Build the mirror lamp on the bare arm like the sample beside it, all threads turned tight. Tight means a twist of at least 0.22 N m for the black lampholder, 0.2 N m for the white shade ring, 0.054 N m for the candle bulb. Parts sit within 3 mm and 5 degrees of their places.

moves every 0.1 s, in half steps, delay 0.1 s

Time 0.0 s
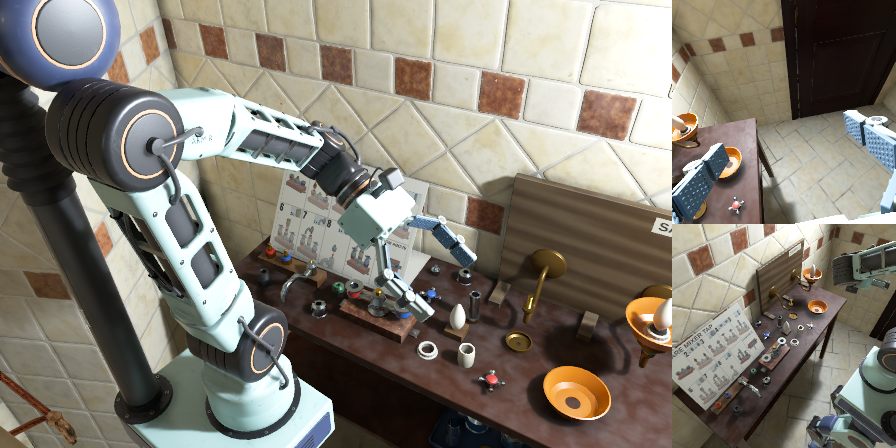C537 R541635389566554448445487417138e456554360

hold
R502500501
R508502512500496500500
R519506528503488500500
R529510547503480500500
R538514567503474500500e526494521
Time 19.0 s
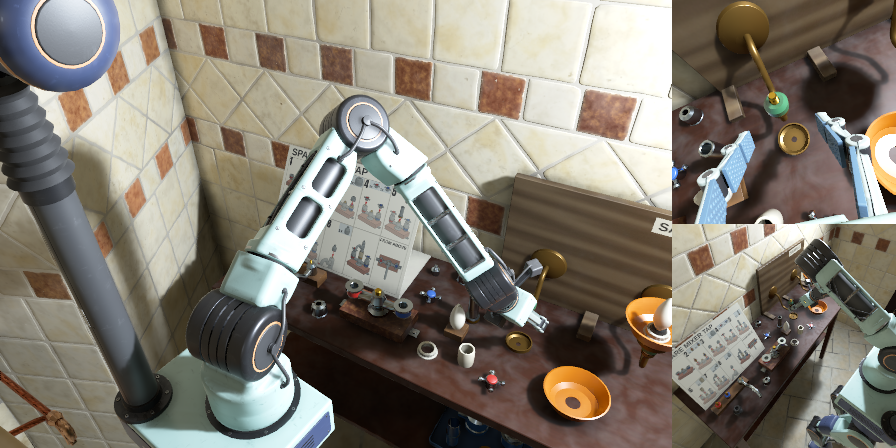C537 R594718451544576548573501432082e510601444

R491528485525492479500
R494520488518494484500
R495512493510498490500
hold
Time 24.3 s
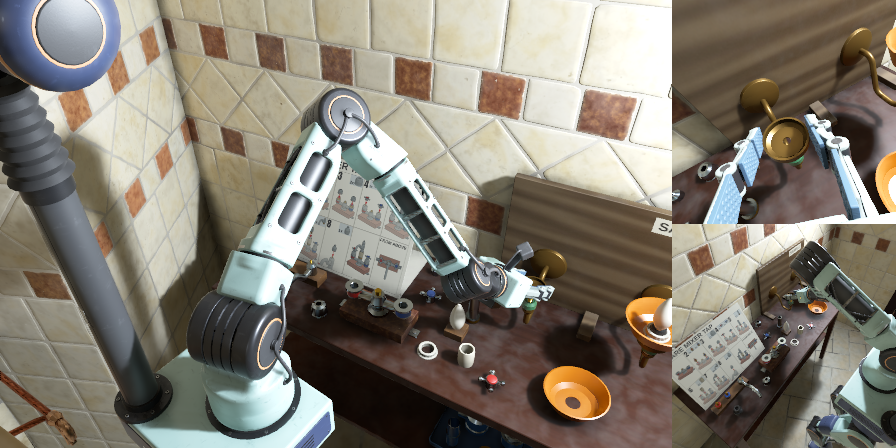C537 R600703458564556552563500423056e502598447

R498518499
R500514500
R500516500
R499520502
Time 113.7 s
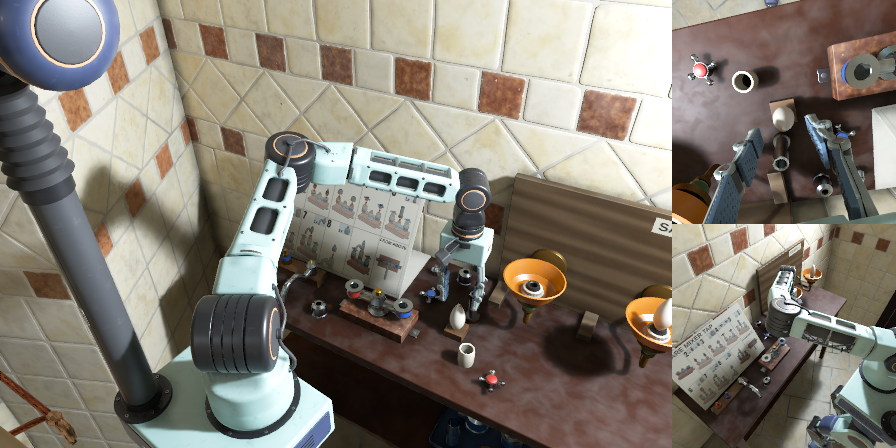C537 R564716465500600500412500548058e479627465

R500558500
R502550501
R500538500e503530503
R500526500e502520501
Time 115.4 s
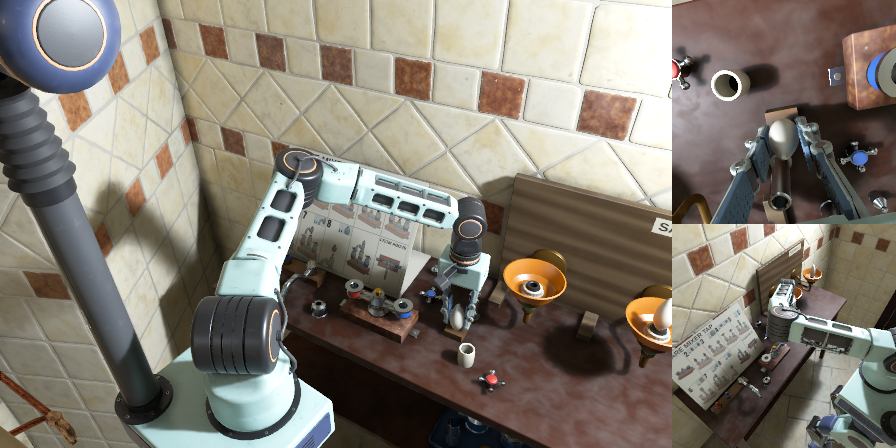C537 R565732465500600500412500548032e481635466

R496426489500488500500
R492404481499476502500e484444495
R496396476499470502500e488446493
R504396475499468502500
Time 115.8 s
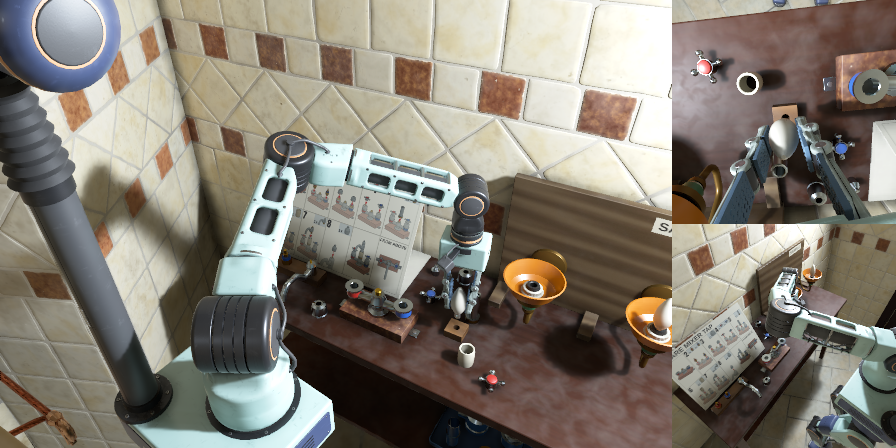C537 R564711461501600500406500533032e477623465

R519396477499468502500
R532400480499468502500
R551406487500466500500
R566416494500466500500
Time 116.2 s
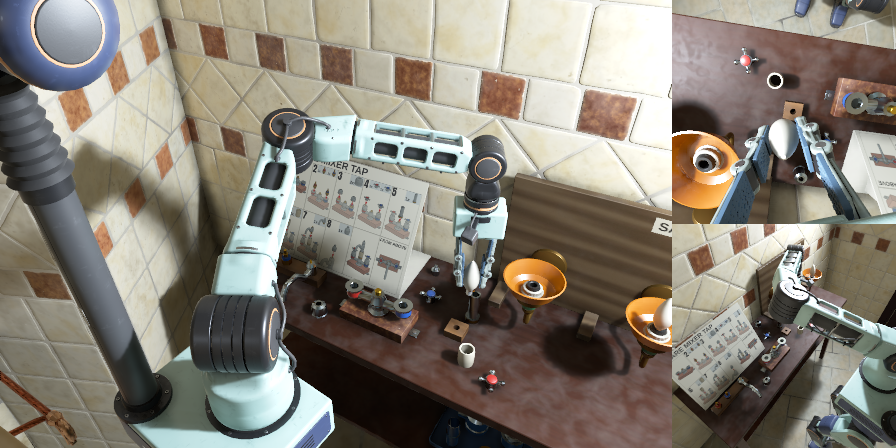C537 R571689457500600500400500508032e483610460

R580432500500468500500e577482472
R591448504500466500500e589498469
R601472512500466500500
R600494514503468500500
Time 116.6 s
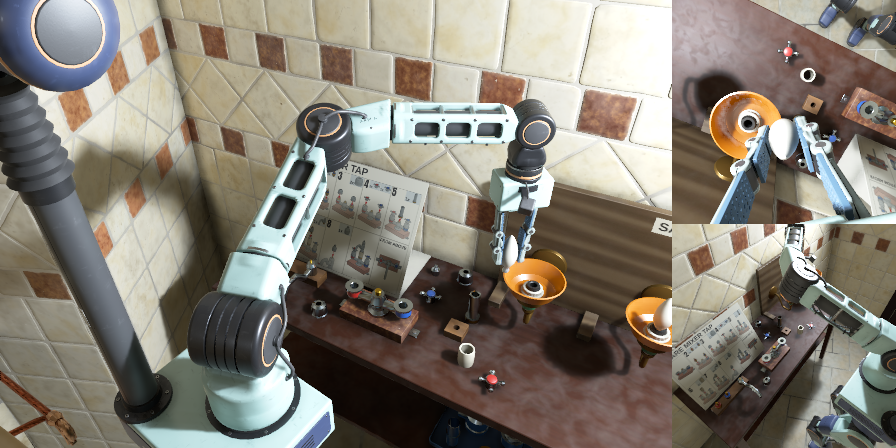C537 R587677458500600499401499485032e497608455

R575514512503474500500
R544526510503484497500
R517522508503492497500
hold
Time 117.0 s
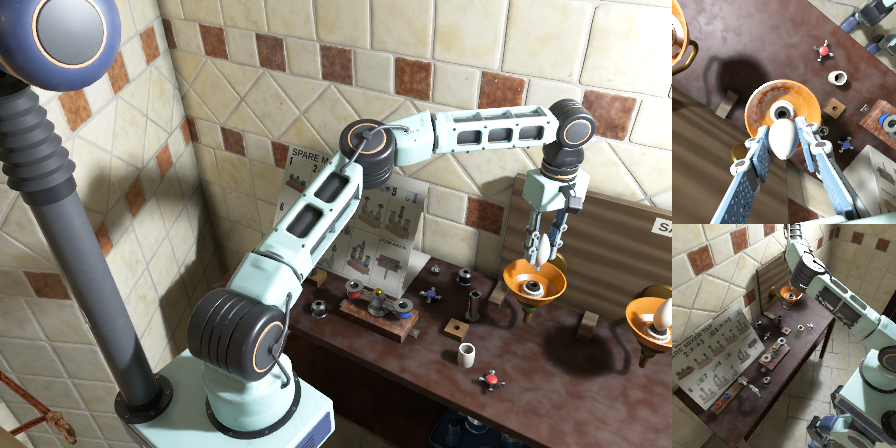C537 R601680460500600500405500469032e514613448

R500502500
hold
R500502500
R500516503
R500530503
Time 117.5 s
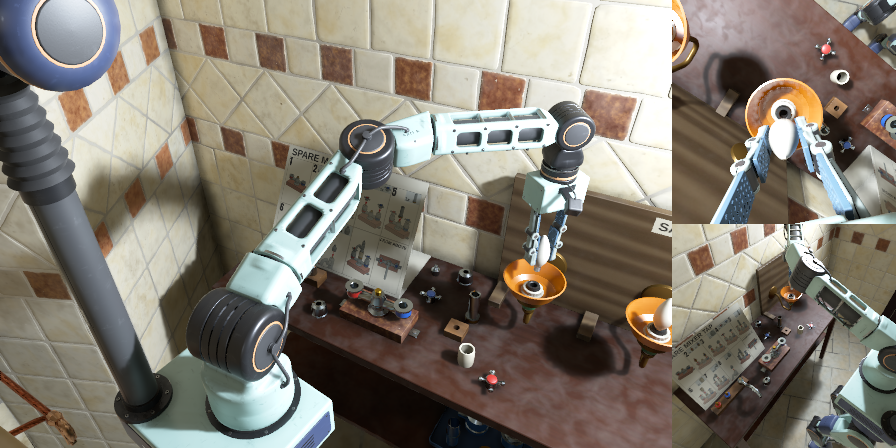C537 R601680460500600500405500469032e514614448

R500538503
R500534500
R500526500
R500518500
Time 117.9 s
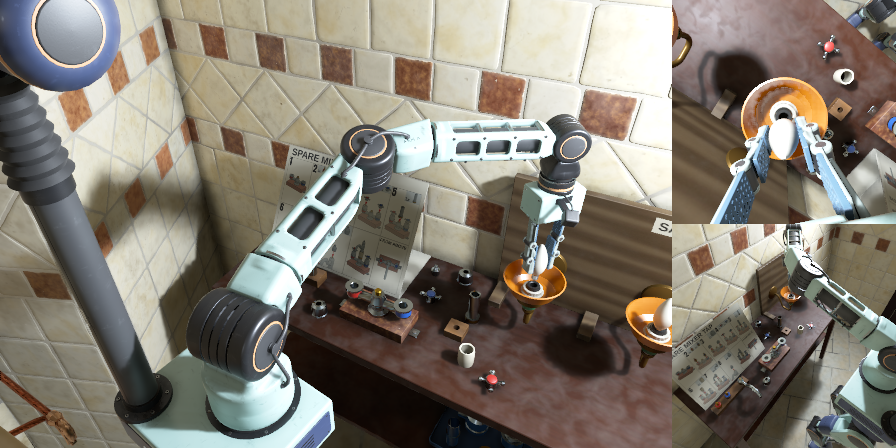C537 R602688460500600500405500469032e514617449

R500516500
R500516500
R500514500
R500510500
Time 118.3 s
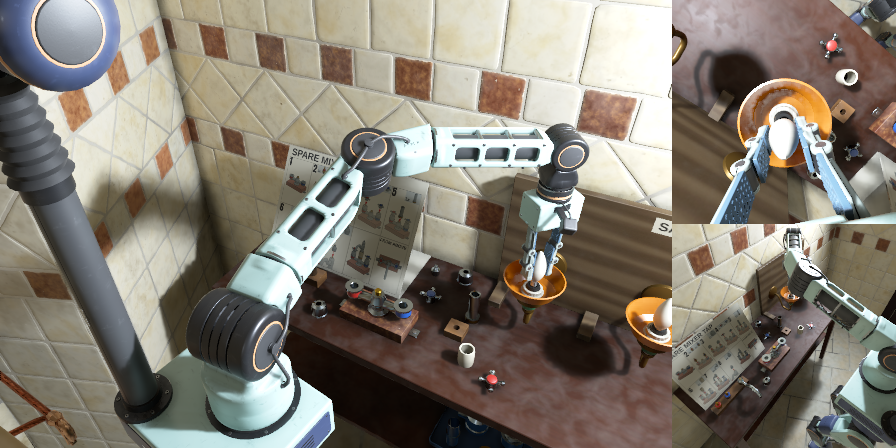C537 R602692460500600500405500469032e514618450

hold
hold
R499504502500538500500
R499504502500576500500
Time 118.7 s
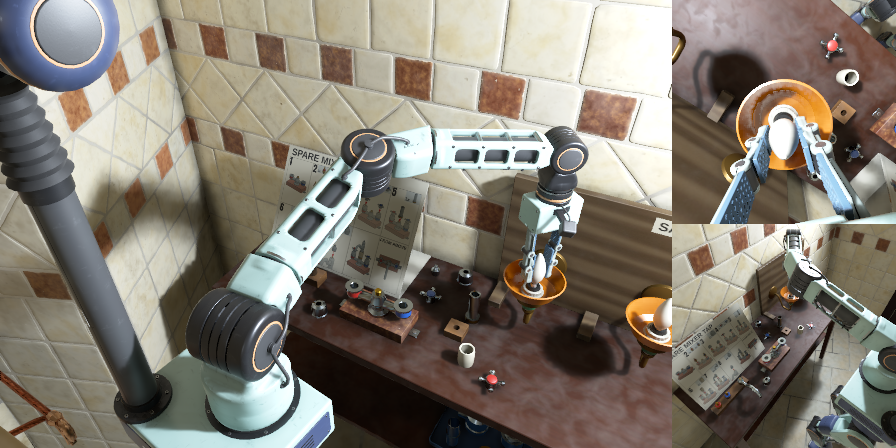C537 R602693460500600500404500472032e514619450

R499504502498590499500
R499504502498590499500
R499504502500590500500
R499504502501590498500
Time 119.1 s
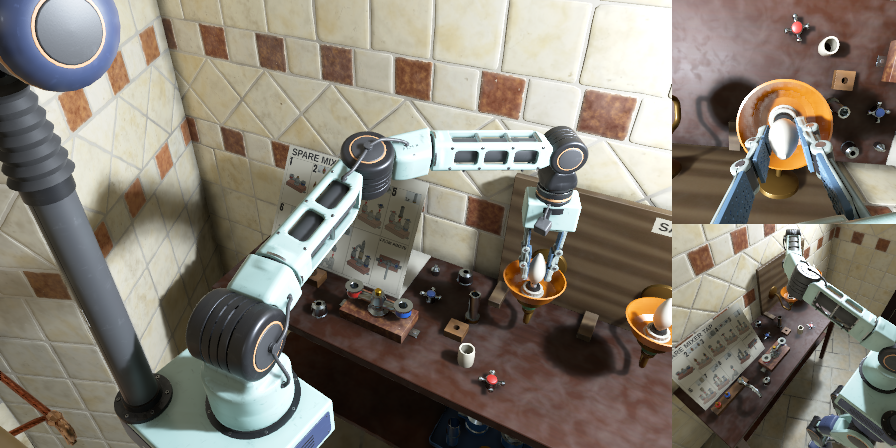C537 R602693460500600500408500538032e514621451

R499502502498590499500
R499500502498590499500
R499498502498590499500
R499498502498584499500e496514505
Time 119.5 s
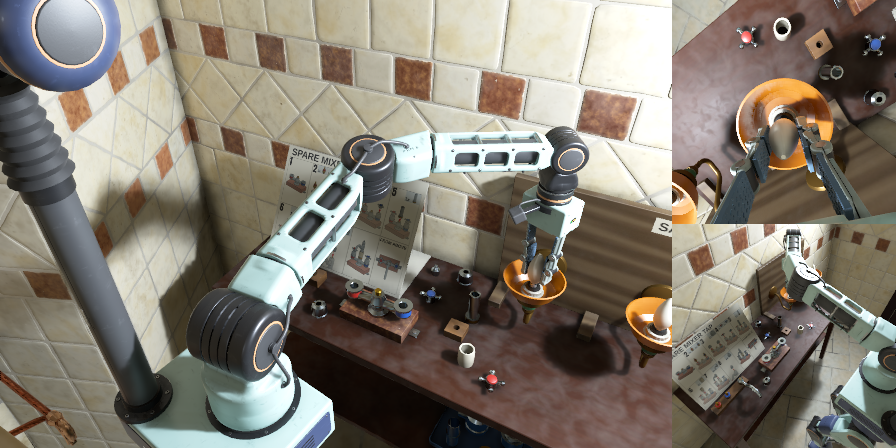C537 R602693460500600500452500588032e514622451

R499496502498552499500
R497496503498518499500
hold
R497496503500500500500
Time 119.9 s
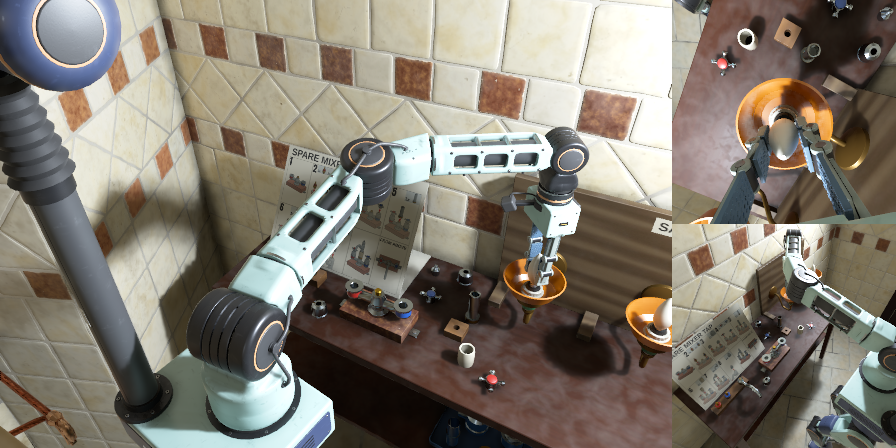C537 R602693460500600500482500598032e514624452

R497496503500500500512
hold
hold
R501500498
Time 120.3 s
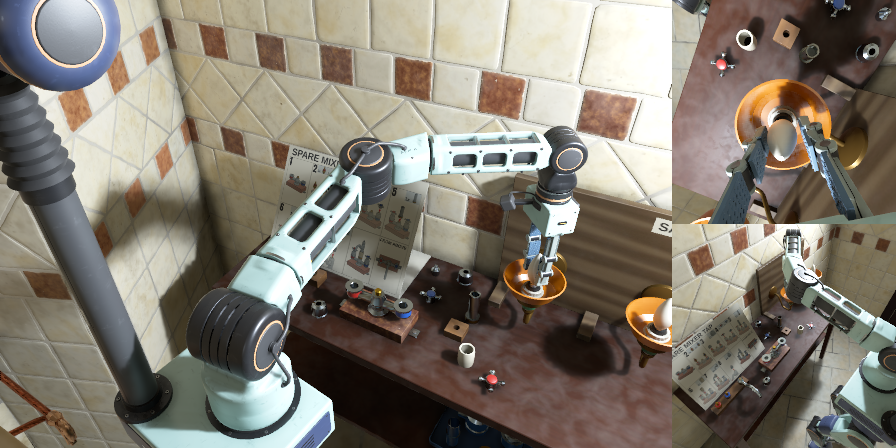C537 R601692461500600500482500598044e514624452

R501500498500492500500
R501500498500454500500
R501500498499414502500
R500500500499396502500
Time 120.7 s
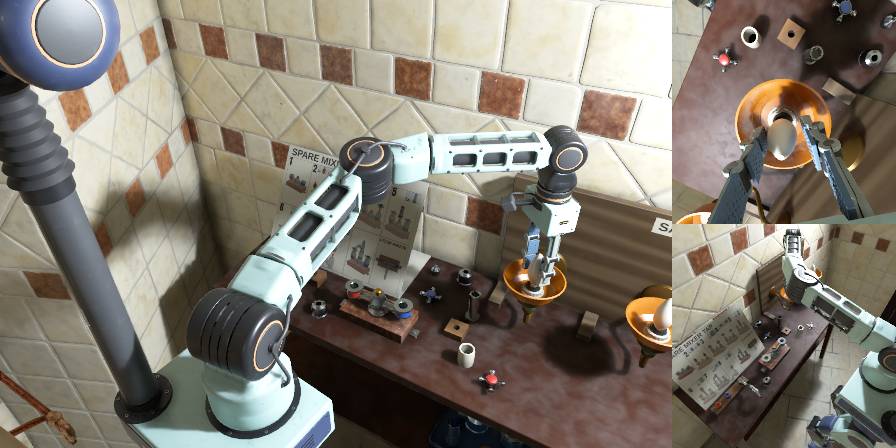C537 R602692460500600500459500591045e514623451

R500500500502392501500
R500500500502390501500
R501500498500392500500e503498500
R500500500500392500500
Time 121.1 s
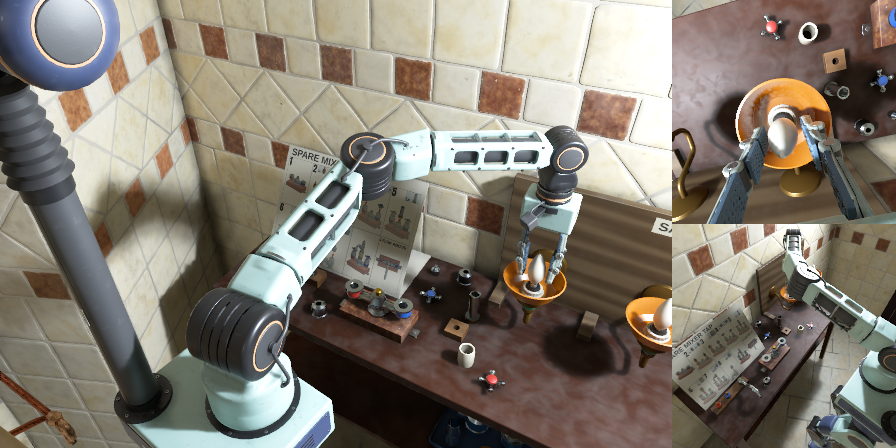C537 R602692460500600500409500542045e514621451

R497502500499392502500
R500500500499392502500
R503500500502392501500
R500500500502394501500
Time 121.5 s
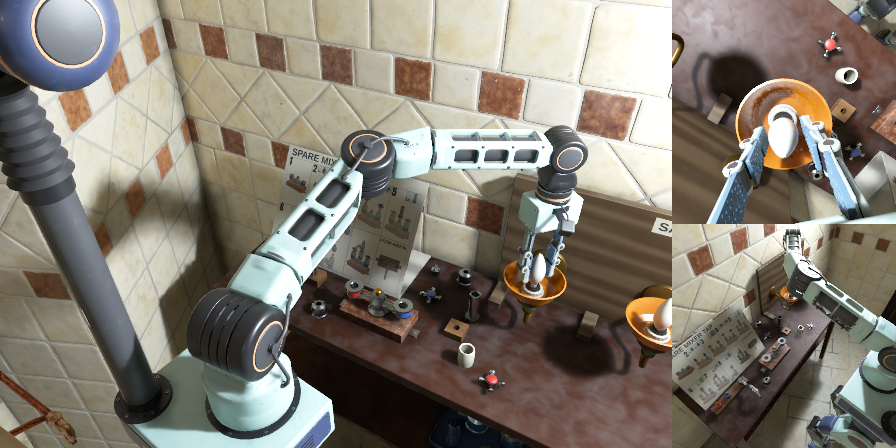C537 R602692460500600500408500461045e514619450

R500500500500394500500
R500500500500390500500
R500500500500392503500
R500500500502394501500
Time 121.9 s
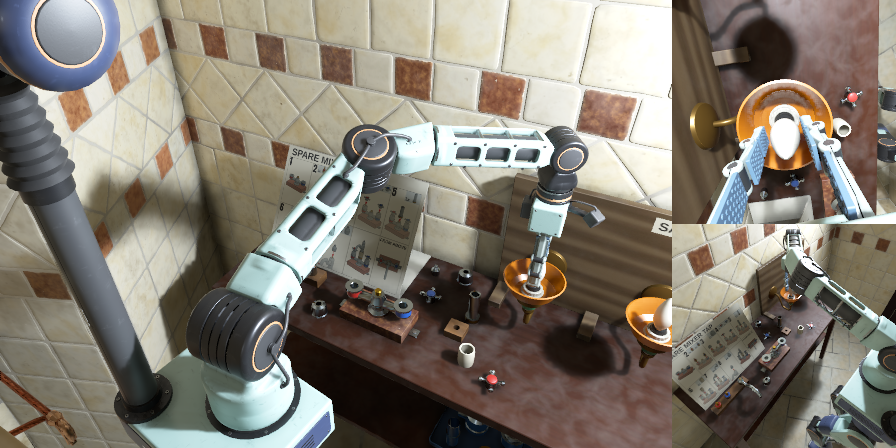C537 R602693460500600500466500406045e514616449

R500500500500392500500
R500500500500392500500
R500500500502392501500e501492496
R500500500502392501500
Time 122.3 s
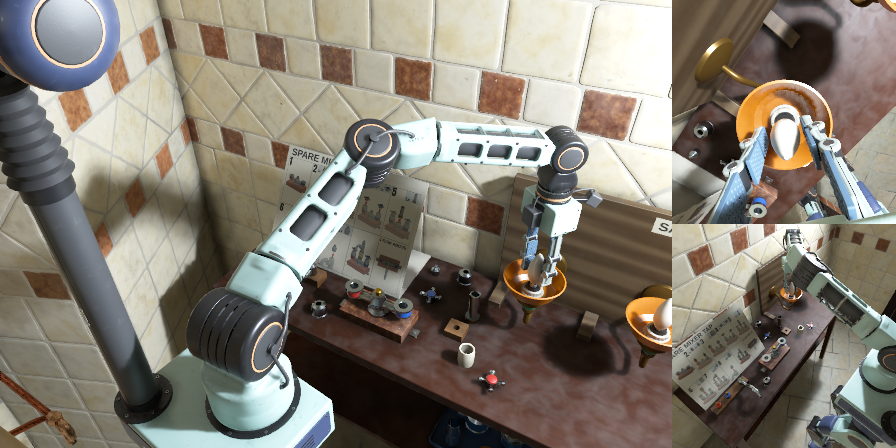C537 R602693460500600500546500411045e515612447

R499500502500392500500
R500500500500394500500
R500500500499392502500
R500500500499392502500
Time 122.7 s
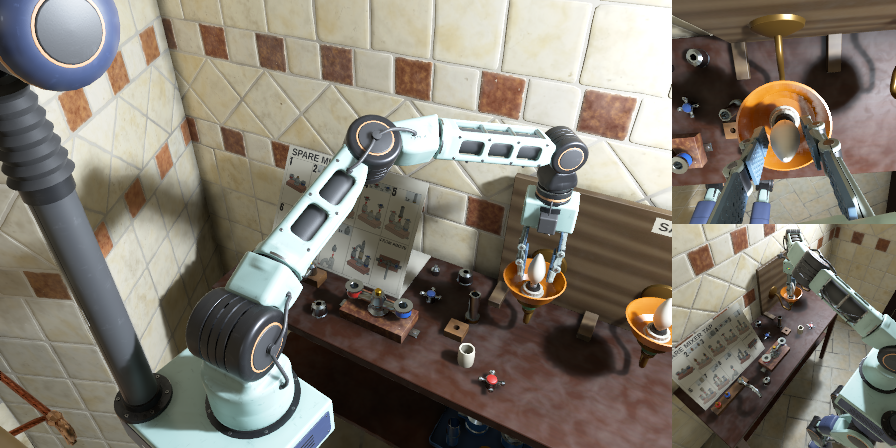C537 R601693461500600500596500473045e516610446

R501500498502392501500
R501500498502394501500
R500500500500392500500
R500500500499392502500
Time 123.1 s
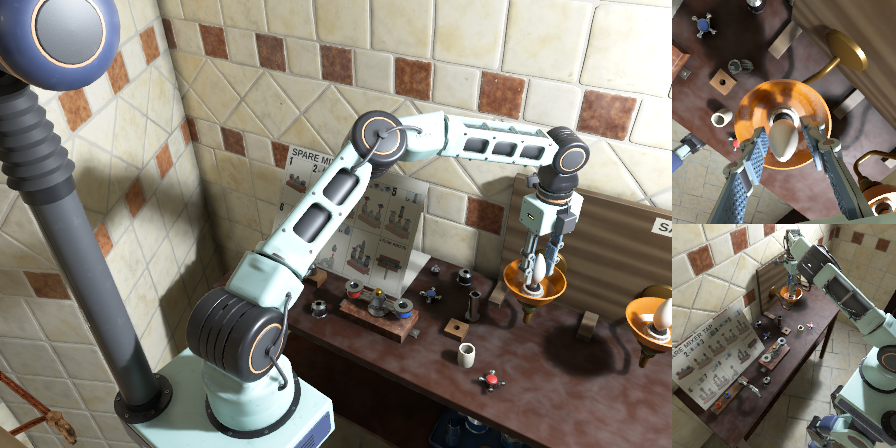C537 R602693460500600500580500561045e517605442

R500500500500392503500
R501500498502392501500
R500500500500402500500
R499500502500440500500
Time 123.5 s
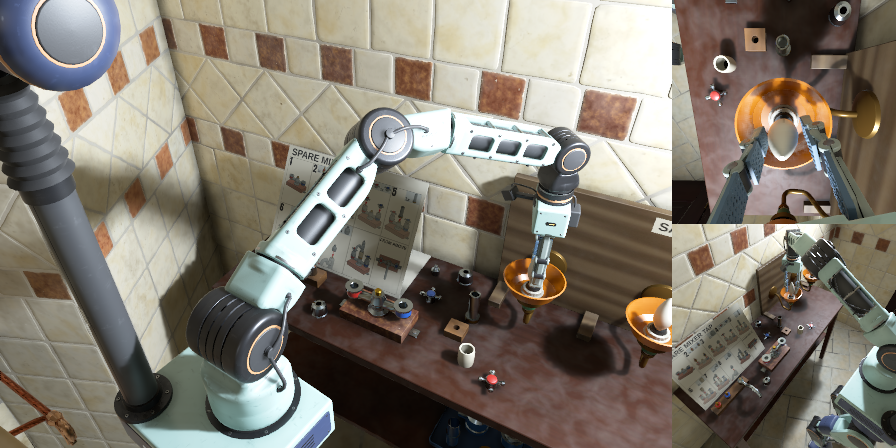C537 R602693460500600500510500600045e519602439

R500500500500478500500
hold
hold
R500500500500500500483
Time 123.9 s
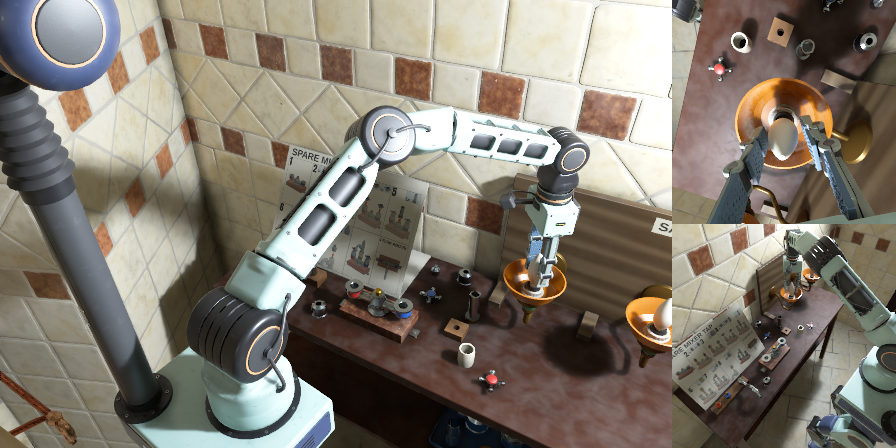C537 R602693460500600500492500600045e519601438

hold
hold
hold
hold
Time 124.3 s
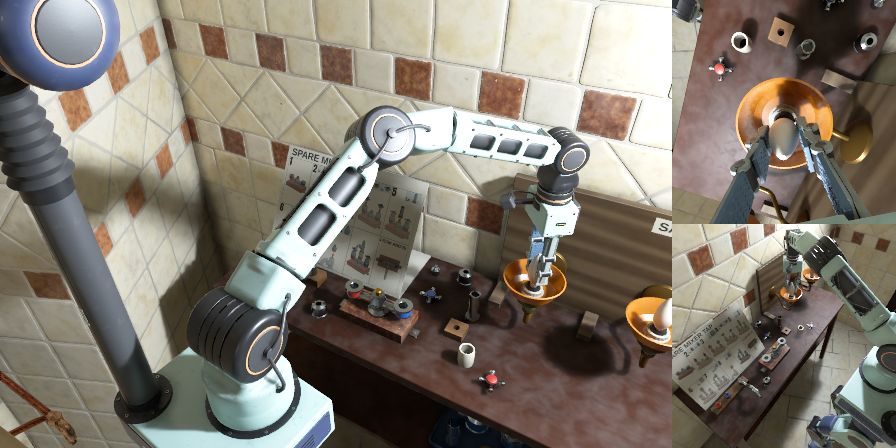C537 R602693460500600500491500600033e519601438

hold
R499500502500508500500
R499500502500546500500
R499500502500586500500
R499500502500602500500
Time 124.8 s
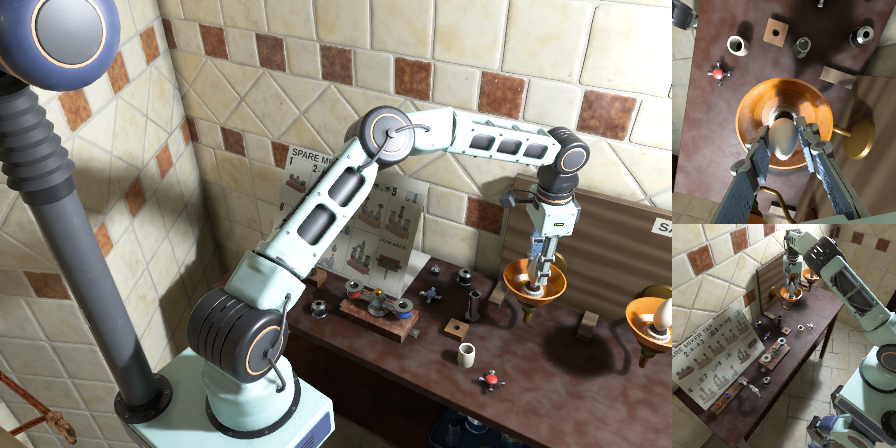C537 R602693460500600500516500599032e518603439

R499500502500604500500
R499500502498606499500
R499500502498606499500
R499500502498604499500
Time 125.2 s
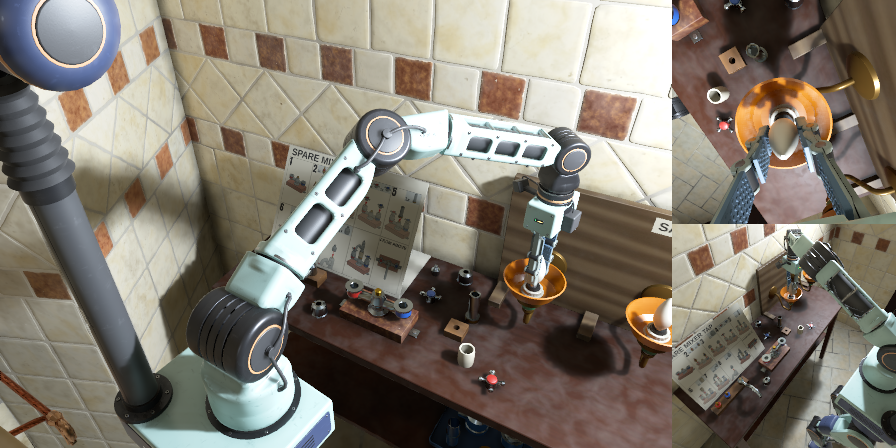C537 R602693460500600500576500565032e518605442

R499500502500606497500
R500500503500606497500
R500500503500606497500
R500500503500606497500
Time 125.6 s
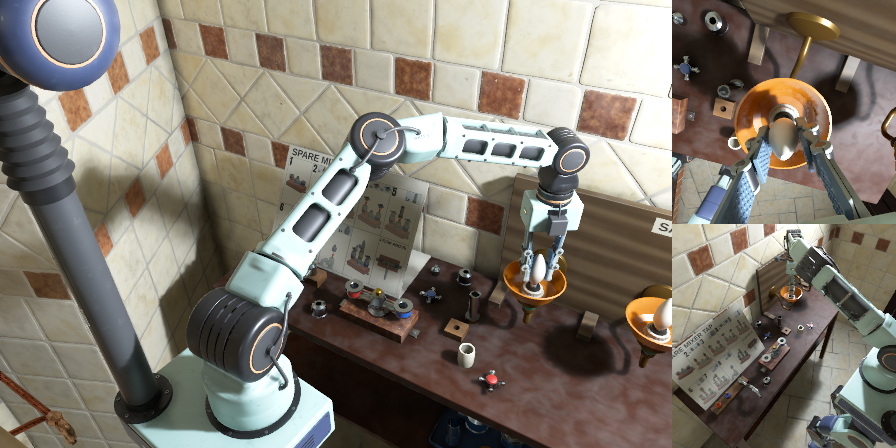C537 R601693460500600500599500490032e516608444

R500500503500606497500
R500500503500606497500
R500500503497604497500
R500500503497606497500
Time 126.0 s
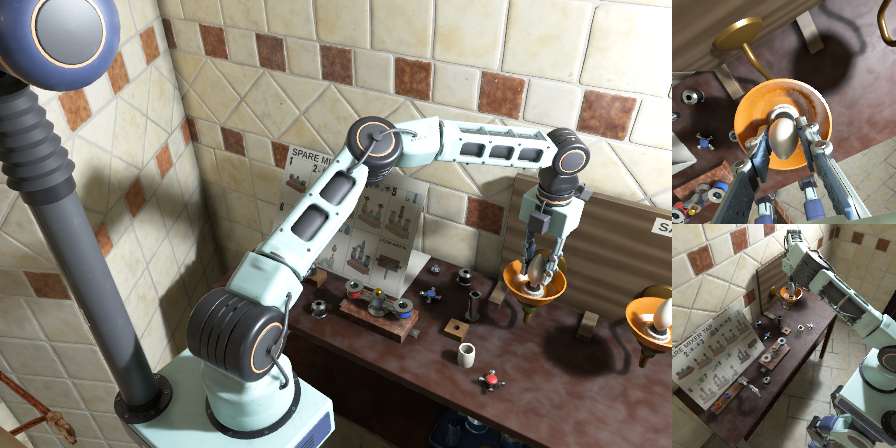C537 R601693460499600501553501415032e515612447

R500500503498604499500
R500500503498604499500
R500500503497606497500
R500500503498606499500
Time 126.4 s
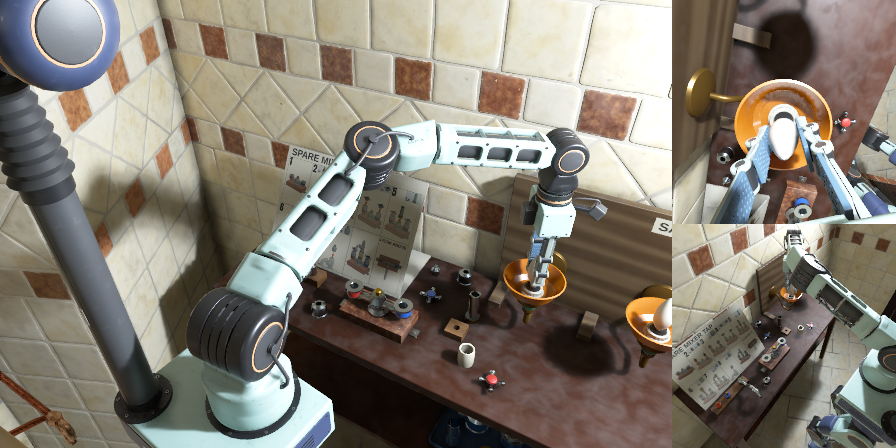C537 R601693460500600501476501403032e514615449

R500500503498606499500
R500500503498606499500
R500500503498606499500
R500500503500608500500
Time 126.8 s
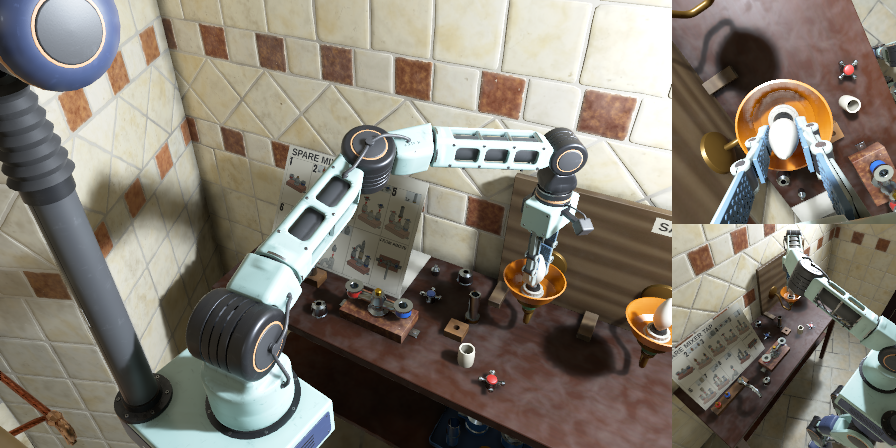C537 R601693460500600500419500442032e514617450

R499500502500606500500
R499500502498606499500
R499500502498606499500
R499500502501606498500
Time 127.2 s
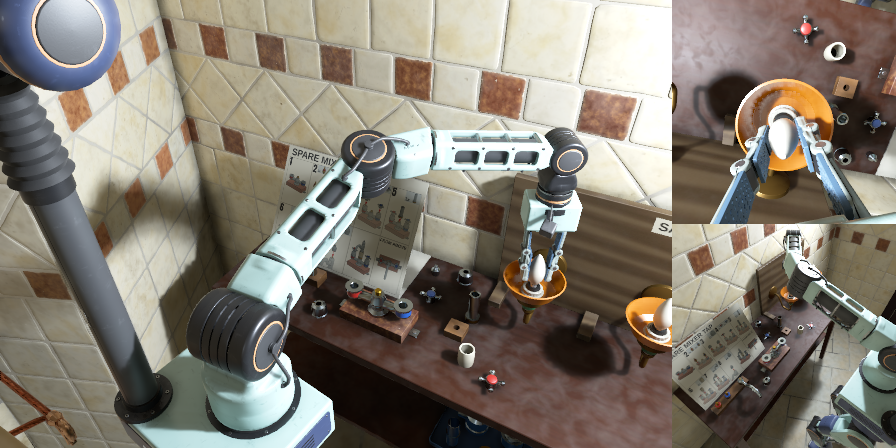C537 R602693460500600500402500519032e514620450

R499500502500606497500e499518507
R499500502498606499500
R499500502498598499500
R499500502498560499500
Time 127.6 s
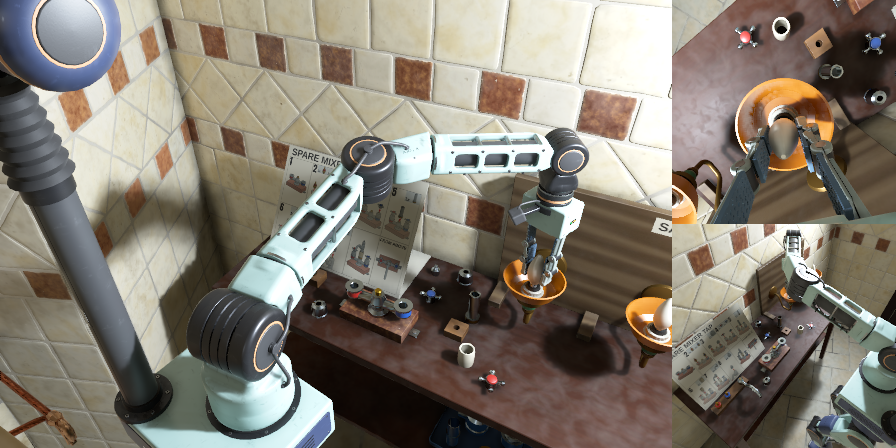C537 R602693460500600500447500585032e514623451

R499500502498520499500
hold
hold
R499500502498500499512
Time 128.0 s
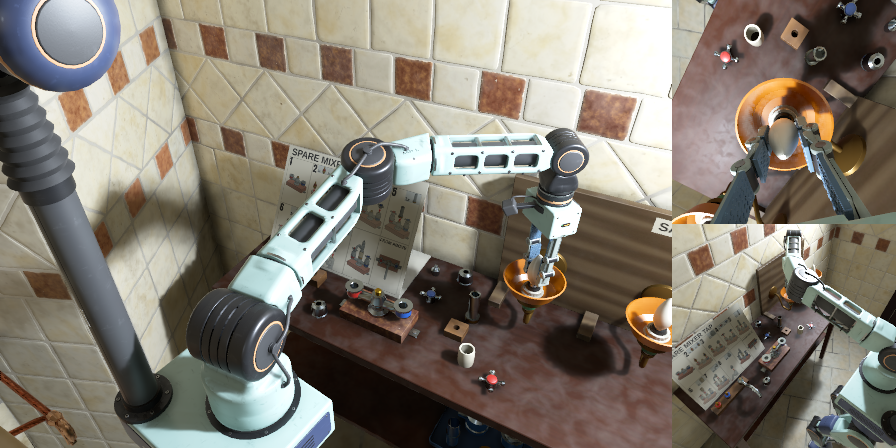C537 R602693460500600500472500596032e514624451

hold
hold
hold
R501500498500492500500
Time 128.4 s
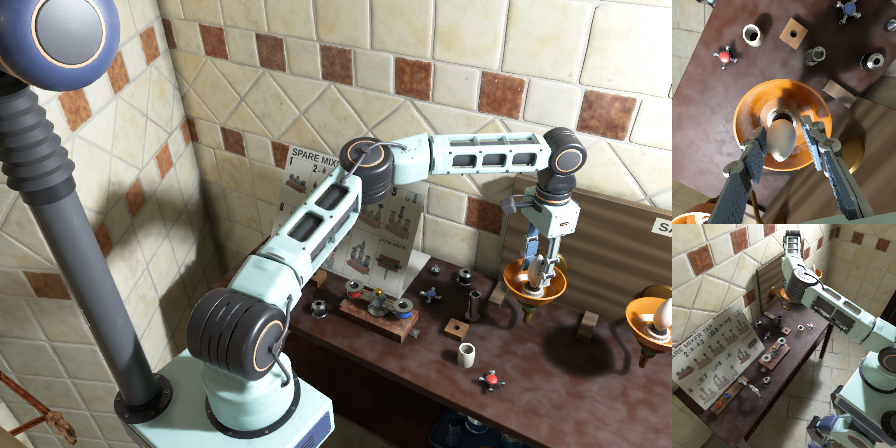C537 R601693461500600500472500596045e514624452

R500500500502454501500
R500500500500414503500
R501500498500398500500
R500500500500394500500
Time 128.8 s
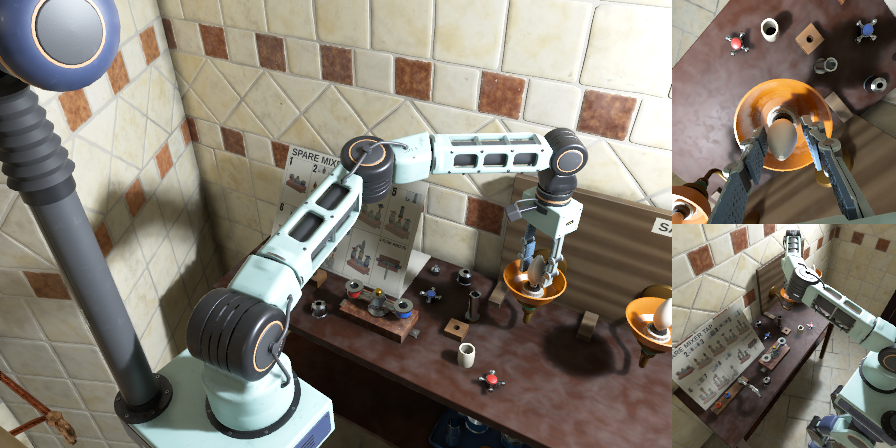C537 R602693460500600500441500581045e514622451

R497500500499394502500
R500500500500394500500e500494500
R500500500502394501500
R500500500500396503500
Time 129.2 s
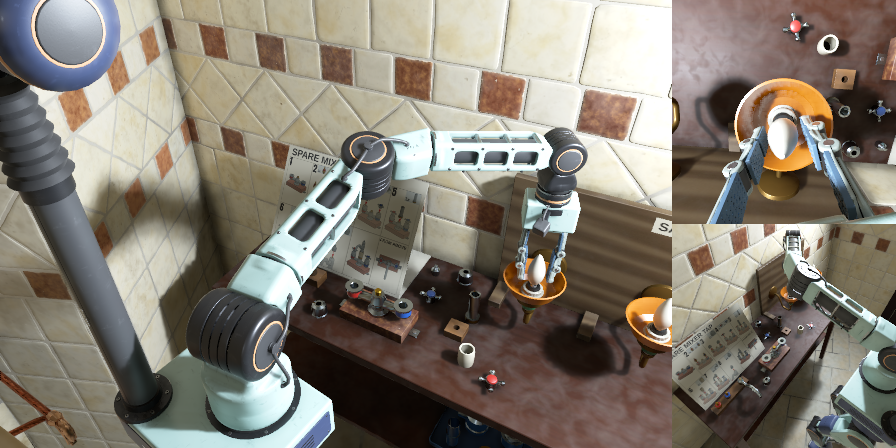C537 R602693460500600500400500503045e514620450

R500500500500396500500
R500500500500394500500
R499498502500392500500
R501500498500394500500
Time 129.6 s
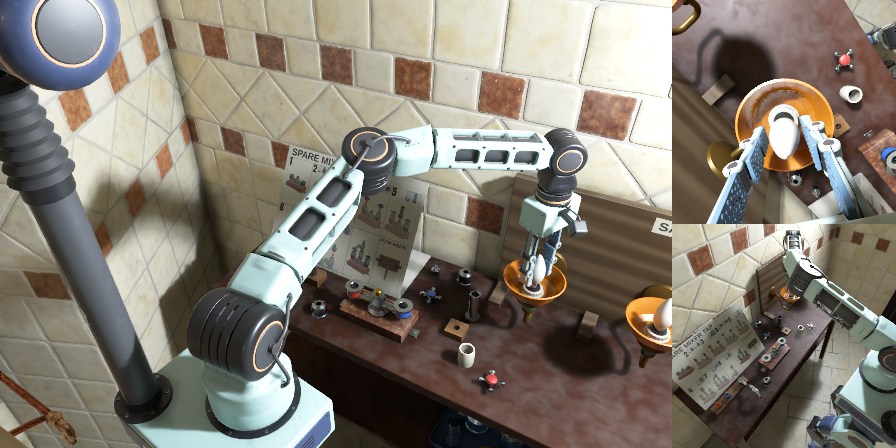C537 R601693461500600500422500437045e514617450

R500500497500394503500
R500498500500394503500
R500500500500396500500e500492497
R500500500500394500500
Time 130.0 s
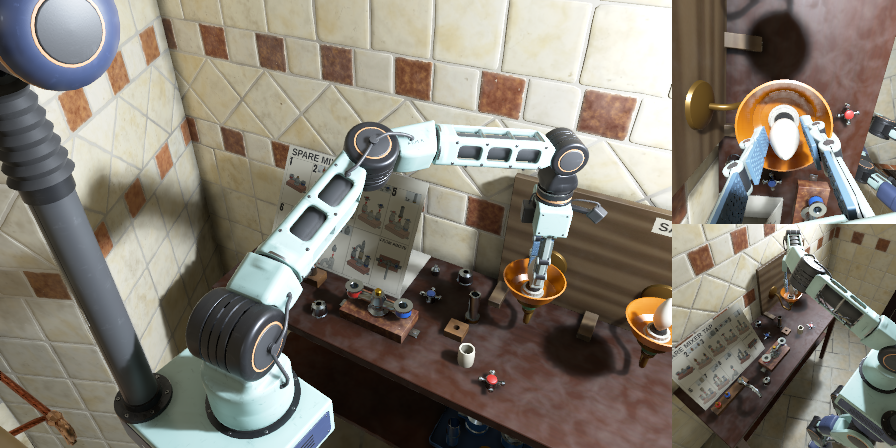C537 R601693460500600500491500400045e515614448

R500500500502392501500
R501500498502396501500
R500500500500394500500
R500498500500394500500
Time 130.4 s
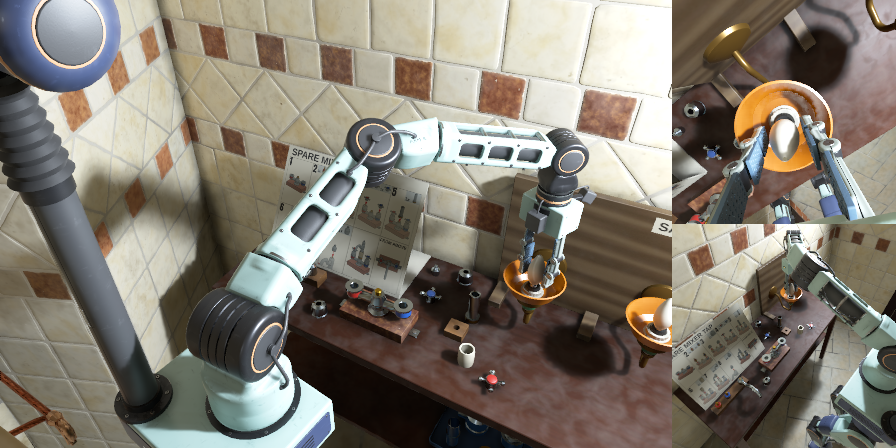C537 R602694460500600500566500425045e516611446

R500500500499394502500
R501500498500394503500
R500500500502394501500
R500500500502394501500
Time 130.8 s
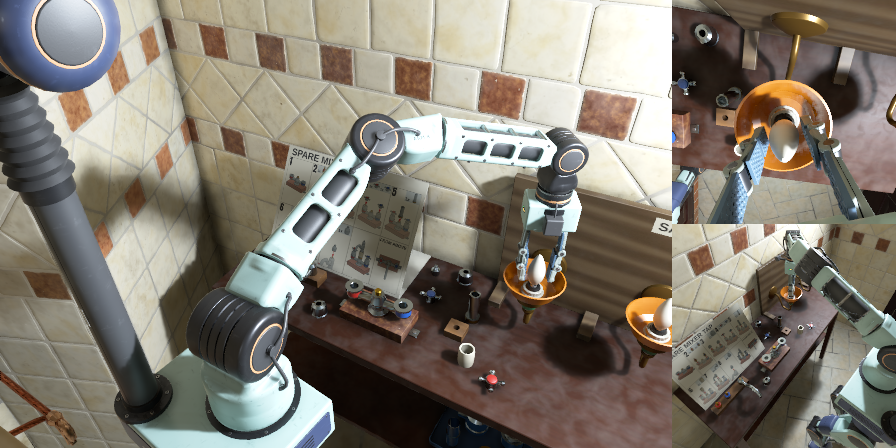C537 R602694460500600500600500506045e517607443

R500500500500394500500
R500500500500394500500e505490494
R499498502502394501500
R500500500499394502500
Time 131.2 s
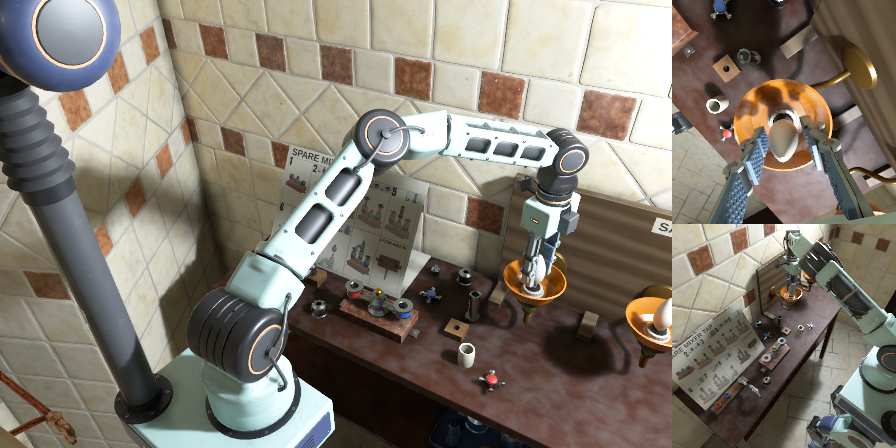C537 R602693460500600500572500570045e517605441

R501500498499394502500
R500500500502404501500
R500500500502440501500
R500500500500478500500
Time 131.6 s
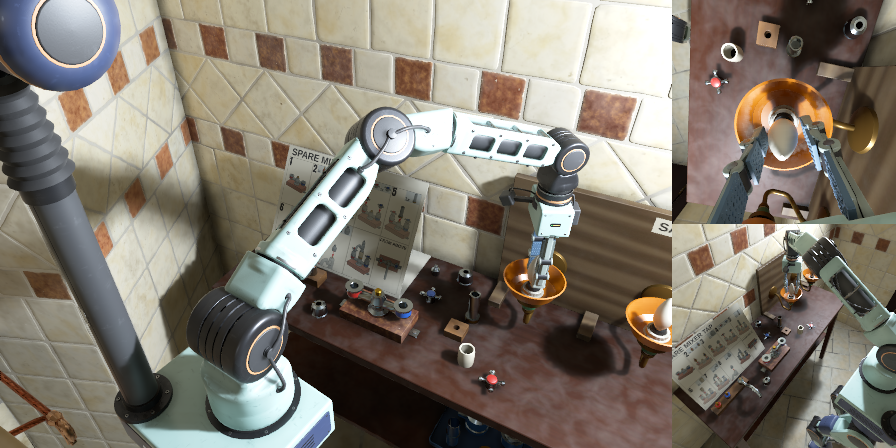C537 R601693460500600500496500600045e519601438

hold
hold
R500500500500502500483
R500500500
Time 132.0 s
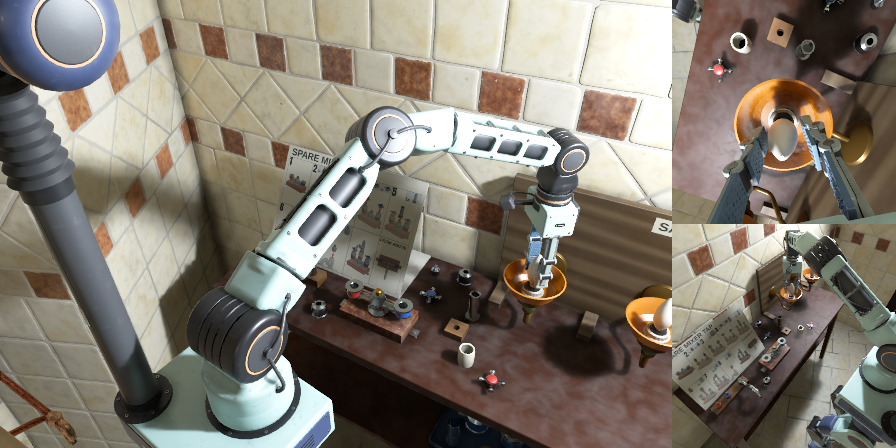C537 R601693460500600500492500600045e519601438

hold
hold
hold
hold
R499500502500506500500
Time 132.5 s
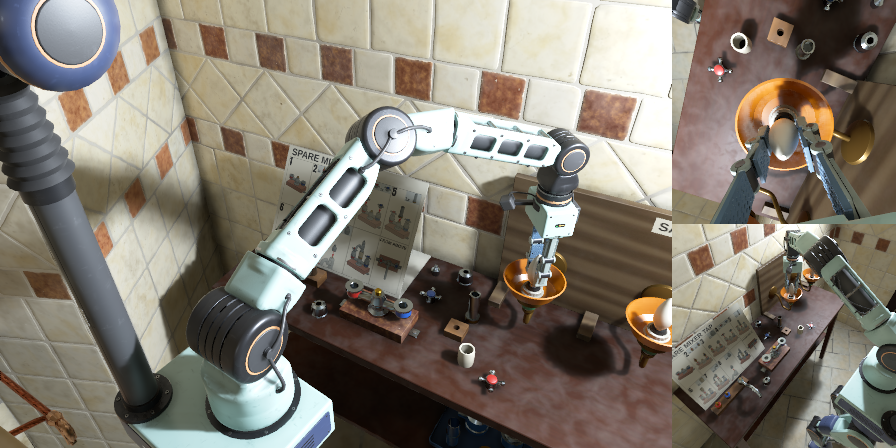C537 R602693460500600500492500600032e519601438

R499500502500544500500
R499500502500586500500
R499500502500602500500
R499500502498604499500
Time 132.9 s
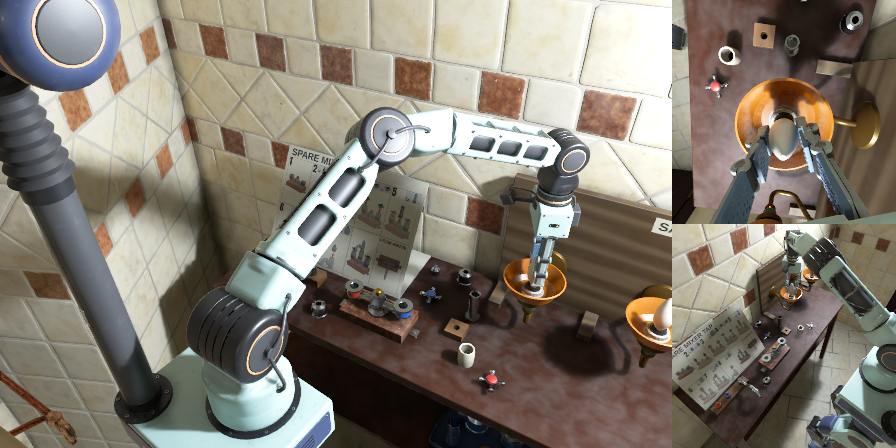C537 R602693460500600500526500597032e519603439

R499500502498606499500
R499500502500606497500
R500500503500604497500
R500500503498604499500
